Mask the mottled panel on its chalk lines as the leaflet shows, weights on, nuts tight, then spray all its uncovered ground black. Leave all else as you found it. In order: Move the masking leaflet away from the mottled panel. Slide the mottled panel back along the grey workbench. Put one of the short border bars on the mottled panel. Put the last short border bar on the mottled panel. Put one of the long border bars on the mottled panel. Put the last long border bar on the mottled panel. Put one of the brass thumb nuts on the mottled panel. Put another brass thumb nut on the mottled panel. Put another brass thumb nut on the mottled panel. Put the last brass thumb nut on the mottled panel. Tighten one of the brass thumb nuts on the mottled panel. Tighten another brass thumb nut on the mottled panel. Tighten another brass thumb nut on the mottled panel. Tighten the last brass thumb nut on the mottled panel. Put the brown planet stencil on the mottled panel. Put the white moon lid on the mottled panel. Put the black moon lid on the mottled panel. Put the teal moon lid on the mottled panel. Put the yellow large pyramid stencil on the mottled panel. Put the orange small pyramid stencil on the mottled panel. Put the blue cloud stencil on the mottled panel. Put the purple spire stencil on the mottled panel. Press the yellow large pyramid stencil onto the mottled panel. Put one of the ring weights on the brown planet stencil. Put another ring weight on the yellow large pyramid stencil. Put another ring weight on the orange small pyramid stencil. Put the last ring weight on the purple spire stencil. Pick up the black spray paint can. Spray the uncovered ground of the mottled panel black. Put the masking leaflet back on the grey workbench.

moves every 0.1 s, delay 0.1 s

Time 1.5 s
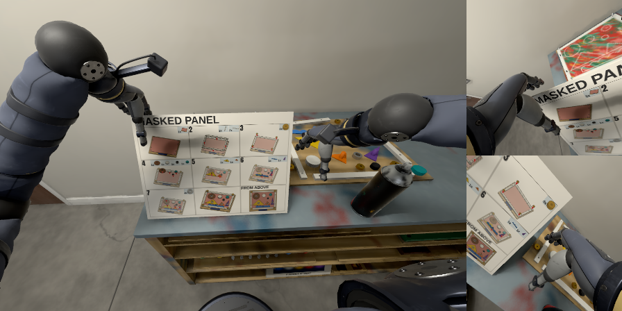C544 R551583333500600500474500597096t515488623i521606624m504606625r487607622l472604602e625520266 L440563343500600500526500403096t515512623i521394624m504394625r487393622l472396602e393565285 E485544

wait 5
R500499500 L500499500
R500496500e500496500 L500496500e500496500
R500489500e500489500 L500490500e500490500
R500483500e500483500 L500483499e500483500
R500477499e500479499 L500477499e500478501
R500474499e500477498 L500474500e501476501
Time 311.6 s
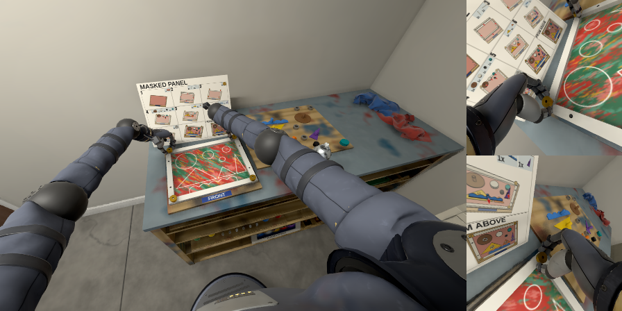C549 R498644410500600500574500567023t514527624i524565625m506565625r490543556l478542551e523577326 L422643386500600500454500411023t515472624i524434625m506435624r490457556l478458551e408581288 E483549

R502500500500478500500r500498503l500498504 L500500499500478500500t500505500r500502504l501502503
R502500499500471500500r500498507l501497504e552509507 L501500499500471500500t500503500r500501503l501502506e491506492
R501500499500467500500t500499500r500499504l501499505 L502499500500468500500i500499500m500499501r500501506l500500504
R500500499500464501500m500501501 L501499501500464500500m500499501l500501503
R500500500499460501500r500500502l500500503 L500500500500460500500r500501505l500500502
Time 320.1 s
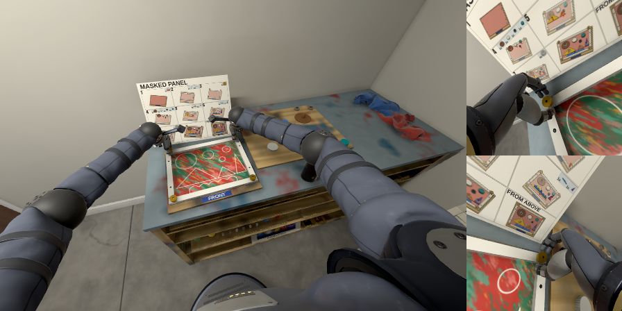C549 R498644409501600500492501600033t515522624i523571625m506571625r490540565l478539559e557581329 L422644386500600500541500409034t515478624i524429625m506429625r490460564l479461559e408584286 E483549

R501498501500470501500 L501500500500469500500
R499499500500481501500t500504500m500496500 L500500499499480500500i500505500m500504500
R499500500t500503500i500497500m500496500 L499500499499491501500t500497500i500504500m500504500
R499500500500498500500t500503500i500497500m500496500 Lt500497500m500504500
R500499500500500500500t500503500i500497500 L500500499500501500500t500501500i500501500m500499500
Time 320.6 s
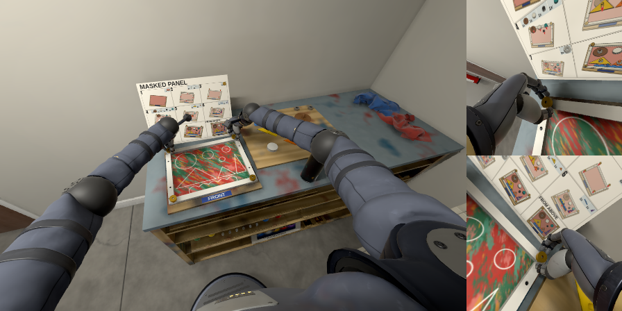C549 R498644409500600500447500585025t515527624i523567625m506566625r490540566l479539559e562580329 L422643386500600500579500439024t516474624i524435625m506434625r490460566l479461560e421582292 E483549

R500499500500507500500t500499500i500497500m500501500 L500500499500507500500t500491498i499504499m500502499r500500499l500500499
R500500500500516500500t500505499i500499500m500497499r500500499 L500500500500516500500t501481494i499509497m499507497r500500497l501500497
R499500499500527500500t501514496i499495498m500493497r500500497l500500498 L499500500500527500500t501484496i499508498m500506498
R499500499500538500500t501517495i499494498 L499500499500538499500t501485496i499508497m500505498r500500497
R499500500500545500500t502517495i499493498m499492497r500500497l501500497 L499500499500545499500t501483495i499509497m500505498r500500497l501500498e466500485
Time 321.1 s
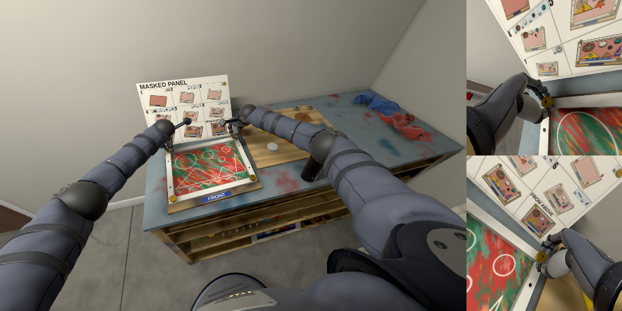C549 R498644409500600499467501594020t515529624i524565625m506564625r490540565l479539559e561580329 L422644386499600500563501422019t516471624i524437625m506437624r490460563l479461557e414584289 E483549

R499499501500547499500t503518494i499492497m499490496r500500497 L499500500500547500500t501482494i499510496m500507497l500500498
R500499501500543499500t503521493i499491497m499489496r500500497l501501498 L499500500500543500500t501479493i498513496m499509497r500500497l500500498e485493495
R500499501500538499500t504523491i499490497r500500497l500500498 L499500500500538499500t501477493i498514496m499510497r500499497l500500498
R500499501500535499500t504524491m500489495r500500497l500500498 L500500500500535499500t501478493l500499498
R501499501500530499500t503523492i498492498m500490496l500500498 L500500500501530499500t501480493i498513496m500508497r500499498l500499498
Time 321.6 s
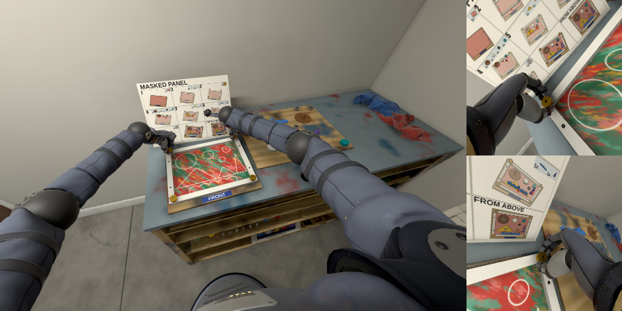C549 R498644410500600499545501589018t515530624i524563624m506563625r490540561l479540555e542581329 L422644386499600500488499401018t516470624i524437625m506437624r490460559l479460554e404583284 E483549

R501499501500525499500t503522493r500501497l500501498 L500500500501525499500t501483495i498510497m500506498r500499498l500499498
R501499500500515500500t503520493i499493498m500491496l500501498 L500500500500515500500t500486496i498509497m500505498l500499498
Rt504519494i499494498m500492497 Lt500492498i499506498m500502499r499499499
R501499500500501500500t503517495i499494498r499501499l500501499 Lt499493498r499499499l500499499
Rt503516495i499495498m499492497l500501499 Lt499494498m501501499
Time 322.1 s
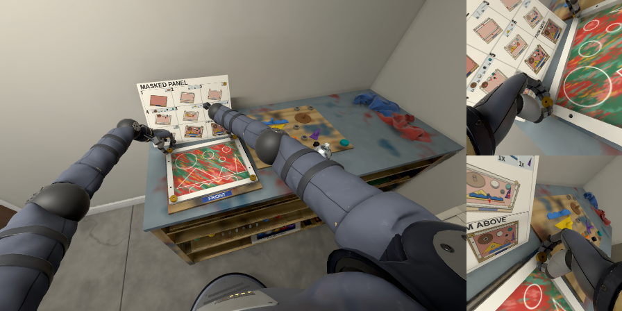C549 R498644410499600500574501567018t515530624i523563625m506564625r490541557l479541552e523577326 L422644386500600500453500412019t516471624i524437625m506437625r490459557l478459551e409582288 E483549

Rt502515495m500493497r500501499 Lr500498499
Rr500501499 Lt500492498m500503499
Lt500490497i499507498m500504499r500499500
Rt501507499i500498500m499497499 Lt500495499i499503499m500502499
R501499500500499500500t500501500i500501500m499500500r500499500 Lt500501500i500499500m500499500r500501500
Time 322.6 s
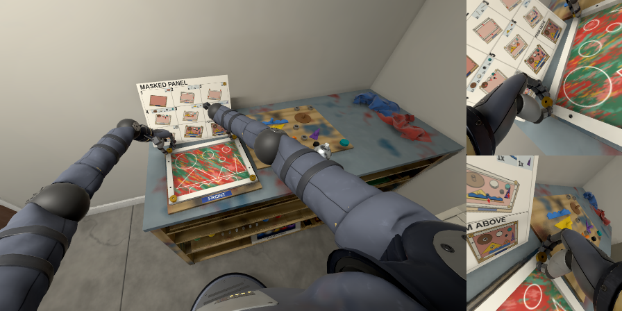C549 R498644410500600500574501567019t515529624i523564624m507563625r490542556l478542551e522577326 L422644386500600500454500411020t515471624i524437625m506437624r490457556l478458551e408582288 E483549

Rt500499500i500502500m500502500 Lt500502500i500498500m500498500
R500500500500500500500t500498500i500503500m500503500 Lt500503500i500497500m500497500
R500500500500495500500t500497500i500504500m500504500 L500500500500494500500t500504500i500496500m500496500e493498498
R500500500500485500500t500496499i500504500m500505500r500500503l500499502 L500500500500485500500t500504500i500494500m500495500r500501502l500501502
R501501500500476500500t500496500m500504500r500499504l500499503 L501500500500476500500r500501503l500501503e487505491
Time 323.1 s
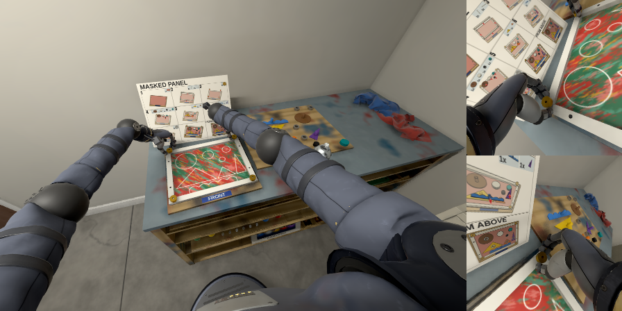C549 R498644410500600500572500570026t515526624i523567625m506567625r490541556l478542551e526577327 L422644386500600500457500410027t516475624i524433625m506433624r490458556l478458551e407581287 E483549

R501500499500470500500i500502500r500501505l501497504 L502500499500470500500m500497501r500502507l501502506e492510491
R501500499500467500500i500502501r500499506l501499505 L502499500500467500500r500501506l501501504
R500500500500463500500 L500499500500463500500l500500503
R499500500499460501500m500501500l500500503 L500500500500459500500r500500502l500500502
R500500500499457501500r500500502 L500500501501457500500r500500502
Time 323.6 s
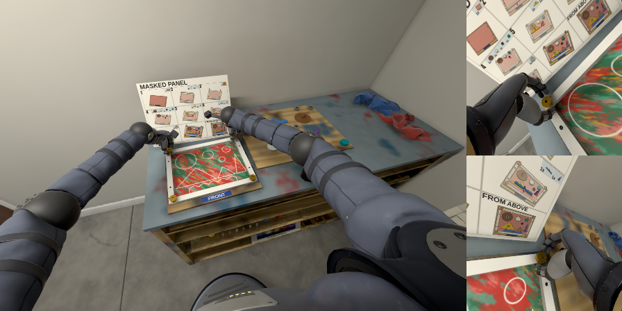C549 R498644410501600500522500597034t515522624i524571625m506571625r490540564l479539557e550582329 L422644386500600500512500401034t515477624i524429625m506429625r490460563l478460557e404584284 E483549

R501500500500455501500t500502500i500498500m500499500l500500502e528494500 L501500501501455500500i500502500m500502500r500500503l501501502
R501500500500461501500t500505500i500495500m500496500 L501500500500461500500t500496500i500505500m500505500r500500502
R500498501501471501500i500495500 L501499500499470501500m500505500
R499499501501483501500t500504500i500495500m500496500 L500500499499481501500i500505500m500505500
R499499500500493501500t500504500i500495500m500496500 L500500499500492500500t499497501i500505500m500504500
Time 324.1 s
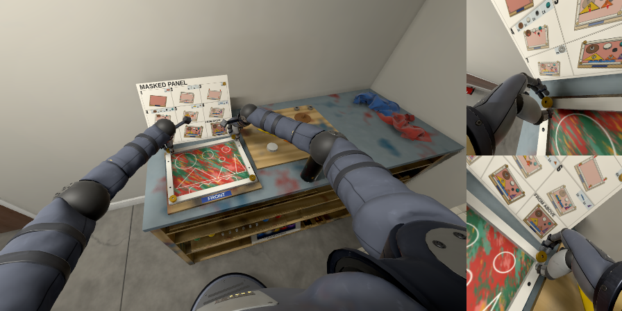C549 R498644409501600500452500588027t515526624i524567626m506568625r490540566l478539560e561581329 L421644386500600500575500434027t516475624i524433625m506433625r490460566l479461559e419583291 E483549

Rt500504500m500496500
Rt501505499i500496499m500499500 L499500500500501500500t500496500i500501500
R500500500500508500500t502512497i499494498m500496498r500500497l501500497 L500500500500508500500t500495499i499503499m500503499
R500500500500517500500t502516495i499492497m500494497e499497502 L500500500500517500500t501488497i499506498m500506498r500500497l500500498
R500500499500528500500t501511497i499494498m500496498r500500497 L500500499500528500500t501486496i499508498m500507497
